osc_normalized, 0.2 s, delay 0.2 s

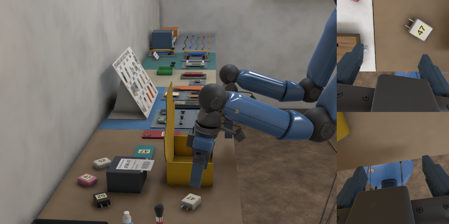R 500 -151 80, 0 0 -100, 0 -100 0, 94. L 600 347 155, 16 -4 -99, -16 -99 1, 94. Base. Camera 575 1392 715, 9 -94 -34, -100 -9 -2

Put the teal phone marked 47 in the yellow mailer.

[0.003, 0.000, 0.004, 0.000, 0.000, 0.000, -1.00, 0.000, -0.002, 0.000, 0.000, 0.000, 0.000, -1.00, 0.000, 0.000, 0.000]
